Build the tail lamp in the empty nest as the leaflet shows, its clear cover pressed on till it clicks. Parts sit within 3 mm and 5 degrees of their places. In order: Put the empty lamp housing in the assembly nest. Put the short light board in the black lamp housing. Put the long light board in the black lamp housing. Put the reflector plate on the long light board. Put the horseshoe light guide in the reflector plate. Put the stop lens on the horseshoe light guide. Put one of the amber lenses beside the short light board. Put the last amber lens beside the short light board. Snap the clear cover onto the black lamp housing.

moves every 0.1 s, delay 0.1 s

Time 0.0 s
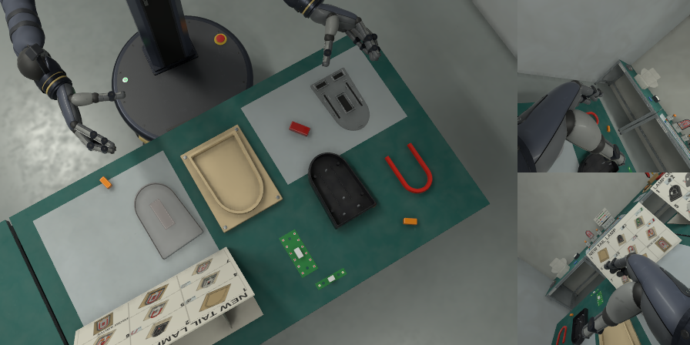C576 R423786354598514488488498401096t515488623i521606624m504606625r487607622l472604602e348801456 L551787392519520404403491479096t515512623i521394624m504394625r487393622l472396602e499810503

hold
B503500495
B509500482
B517499465
R500501497 L500501496 B525499450
R499501497 B531498441
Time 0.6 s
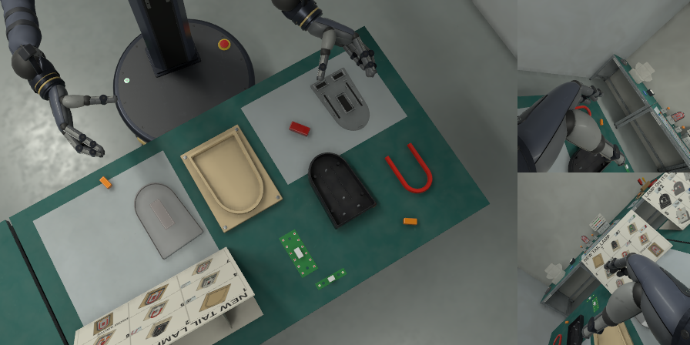C576 R414786349597514478478498402096t515488623i521606624m504606625r487607622l472604602e350801457 L546787374510520402401491488096t515512623i521394624m504394625r487393622l472396602e505810489

B533498435
L499500499 B533498436
B530498442
B524499452
B517499468
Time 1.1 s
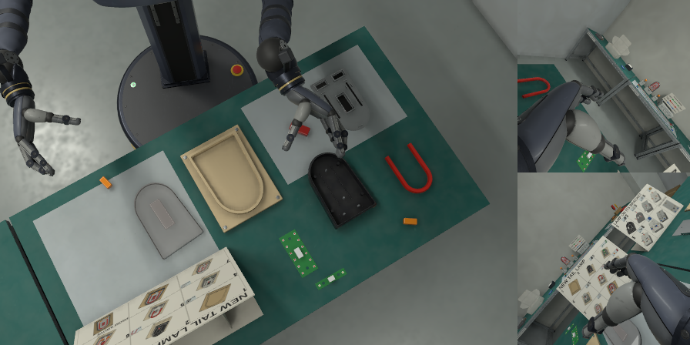C576 R393786340590514458458498409096t515488623i521606624m504606625r487607622l472604602e354801460 L527787336489520403401491510096t515512623i521394624m504394625r487393622l472396602e511810460

L501499503 B509500484
R502499502 L502499504
hold
hold
hold
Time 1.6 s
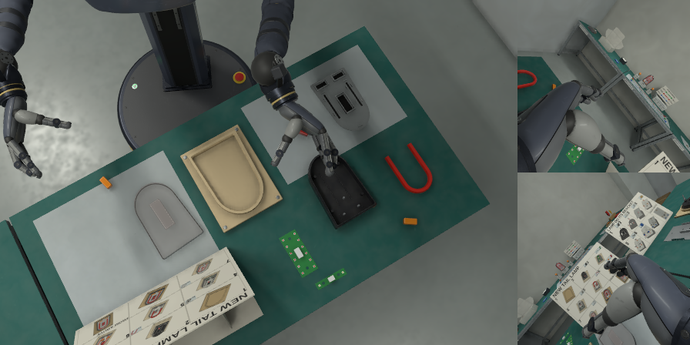C576 R390786339588514454454498411096t515488623i521606624m504606625r487607622l472604602e355801460 L523787330485520403401491514096t515512623i521394624m504394625r487393622l472396602e513810451

hold
hold
hold
hold
R500503500e500503500 L500503500e500503500
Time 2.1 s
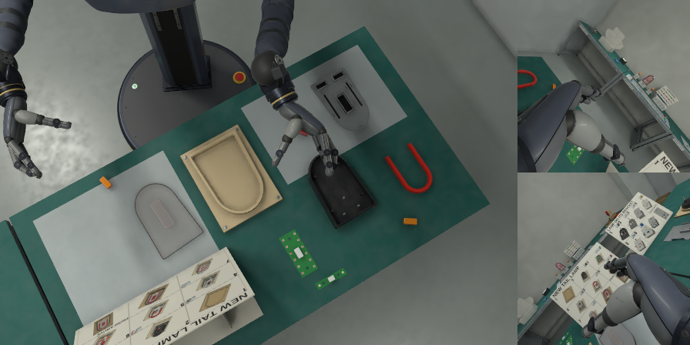C576 R390786339588514454454498411096t515488623i521606624m504606625r487607622l472604602e355801460 L523787329485520403401491514096t515512623i521394624m504394625r487393622l472396602e513810451

R500511500e500511500 L500511500e500511500
R500518500e500518500 L500518500e500518500
R500521500e500521500 L500521500e500521500
R500519500e500521499 L500519500e500521499
R500514500e500516499 L500514500e500516499
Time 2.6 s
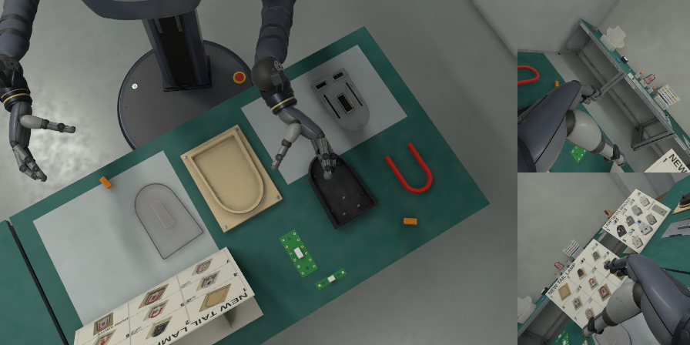C576 R390796339588514454454498411096t515488623i521606624m504606625r487607622l472604602e355810460 L523796329485520403401491514096t515512623i521394624m504394625r487393622l472396602e513819452

hold
hold
hold
hold
hold
Lt500501499i500498499
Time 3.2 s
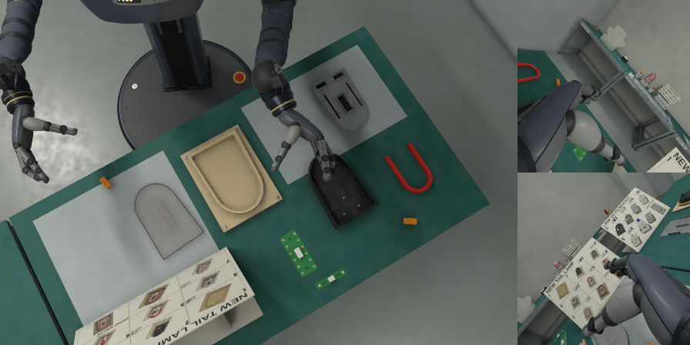C576 R390797339588514454454498411096t515488623i521606624m504606625r487607622l472604602e355812460 L523798329485520403401491514096t515512623i521394624m504394625r487393622l472396602e513821451

Lt500508497i500491496m500495498r500498499
Lt499515492i500484491m500490494r500492495l499495497
Lt501520487i500478485m500481487r500485490l499489492
Lt502517486m500481486r500483488l498482484
Lt500510490i500490489l499486487
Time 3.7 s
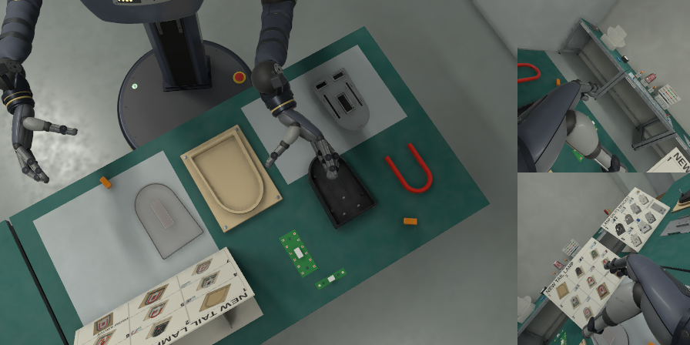C576 R390797339588514454454498411096t515488623i521606624m504606625r487607622l472604602e355812460 L523798329485520403401491514096t516528614i521378615m504380617r487383615l471388597e513821451

Li500495494m500493494r500492494
Lt499501498r500494495l499496495
Lt500500501i500500501m500501501r500498498l500499499
L501501500502499500500t500496505i500505505m500505505r500505504l502504505
L502501500506498499500r500505504
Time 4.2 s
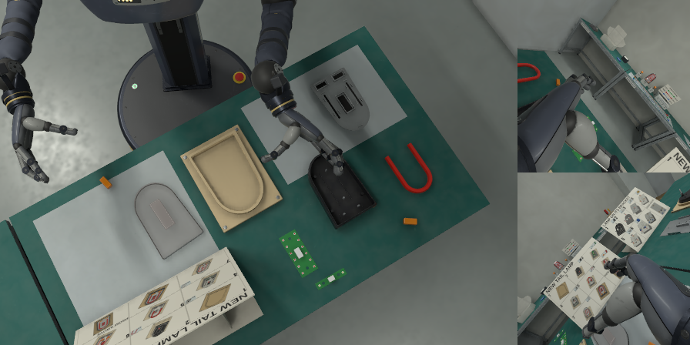C576 R390797339588514454454498411096t515488623i521606624m504606625r487607622l472604602e355812460 L523798329485521403401491513096t515536607i521371608m504370609r487371606l470377586e513821451

L505502500510496499500t500495504i500507505m500506504r500504504
L508505500514495498500t500496503m500505503r500503502
L510509500517494498500i500503502r500502502e507502476
L511512500518493499500t500497502e506501475
L511515500518493499500t500499500i500502501e502501475
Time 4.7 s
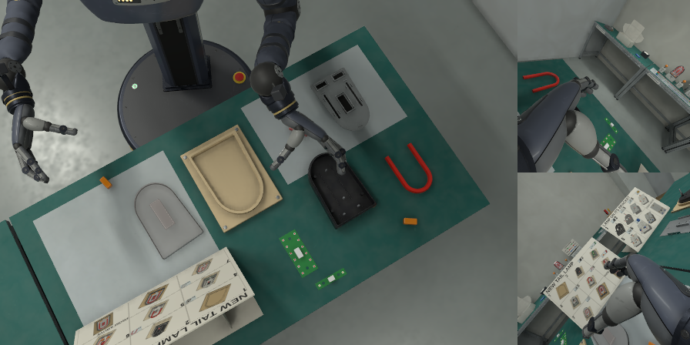C576 R390797339588514454454498411096t515488623i521606624m504606625r487607622l472604602e355812460 L528803330496547412400492501096t515529614i521379614m504378615r487377612l471381591e515822440

L511518500517494499500t500493503i500506503m500503501e500501477
L511519500517494500500t499500500i500501500m501500500e500501477
L512519500518493501500t500495503i500502501m500501501e500500476
L512520499518493501500t500492505i500503502m500502501e501499475
L512520499517494501500t500489505i500506503m500504501
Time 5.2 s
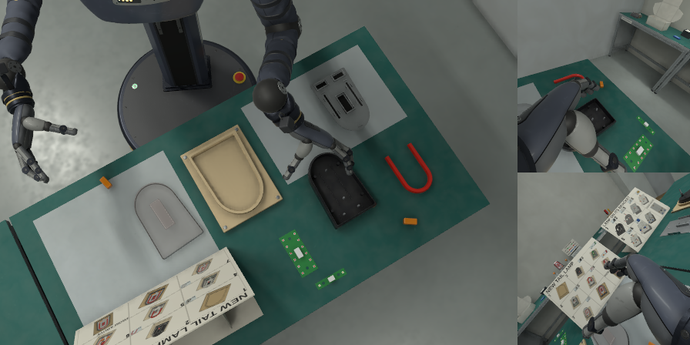C576 R390797339588514454454498411096t515488623i521606624m504606625r487607622l472604602e355812460 L535813331504571430401493487096t515524616i521382615m504380616r487378612l471381591e515822430

L512520499517494502500t500505497i500496498m500498499
R500500500 L512520499517493502500i500494497
L512520499517493502500
L512520499517494503500
L513520499517494504500
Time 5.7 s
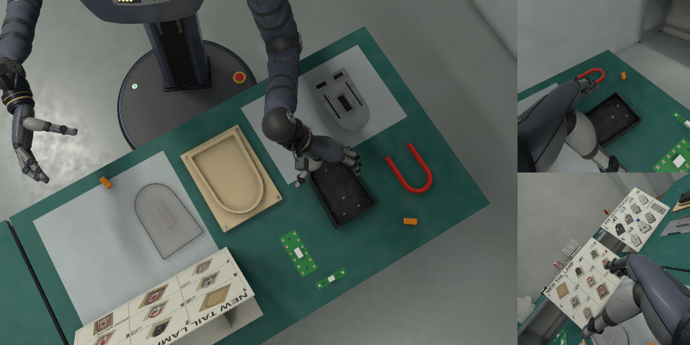C576 R390797339588514454454498411096t515488623i521606624m504606625r487607622l472604602e355812460 L542827331508591460404496472096t515527614i521379614m504378615r487378612l471381591e516820415

L513520499517493504500e495494476
L512521499517493504500e492494475
L512521499517494505500e497492476
L513520499516494505500e496491475
L513519498516494505500e488491472
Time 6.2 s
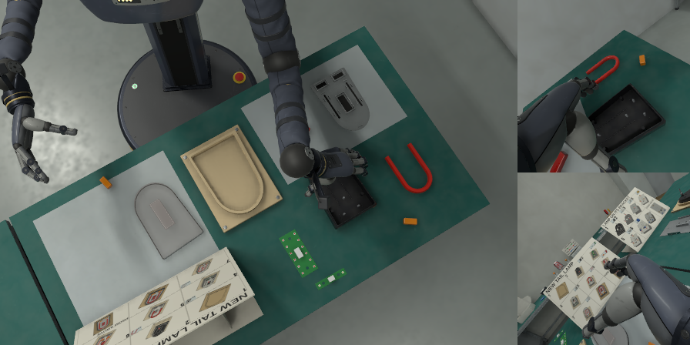C576 R390797339588514454454498411096t515488623i521606624m504606625r487607622l472604602e355812460 L549839332502600492409498459096t515527614i521379614m504378615r487378612l471381591e513816401

L511517498516493505500e484489469
L509513498515494506500e485486468
L506509499513495505500e489486473
L503506500509496503500e494489481
L501503500505498502500e497493490
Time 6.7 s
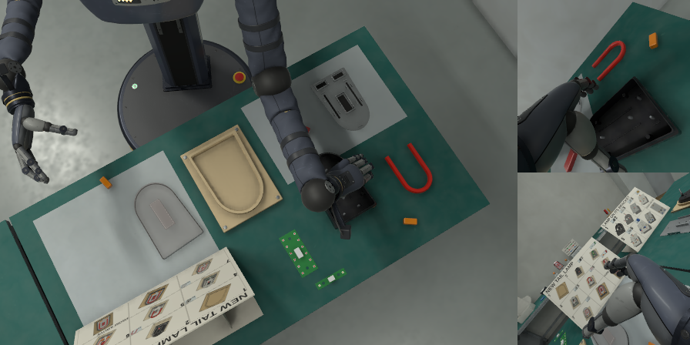C576 R390797338588514454454498411096t515488623i521606624m504606625r487607622l472604602e355812460 L553845332491598517414501449096t515527614i521379614m504378615r487378612l471381591e507809386

hold
hold
L500500500
L501505499
L501511499
L500513500499500500500
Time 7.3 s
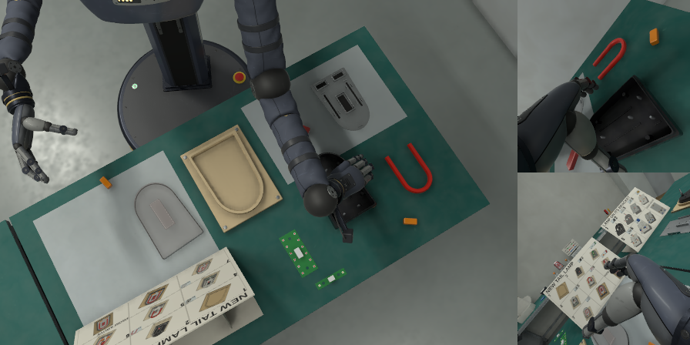C576 R390797339588514454454498411096t515488623i521606624m504606625r487607622l472604602e355812460 L553847332490598519414501449096t515527614i521379614m504378615r487378612l471381591e507808385

L500513500
L500514500
L500514499t500497502i500504503m500504503r500505503l500503503
L500511500t500488507i500512508m500512508r500512508l500510509
L500507500i500512508m500512508r500512508l500511509
